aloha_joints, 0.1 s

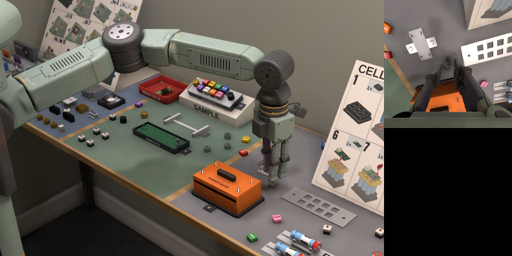R joints 27 103 97 69 75 88 -60, 524 -555 52, 0 0 -100, -58 -82 0, 26. Torso joints 563. Base. Camera -648 -953 856, 78 40 -49, 43 -90 -5
[0.477, 1.804, 1.699, 1.200, 1.304, 1.536, -1.045, 0.22, 0.563, 0.000, 0.000, 0.000]

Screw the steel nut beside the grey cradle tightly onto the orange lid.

[0.474, 1.796, 1.704, 1.210, 1.310, 1.526, -1.048, 0.22, 0.563, 0.000, 0.000, 0.000]
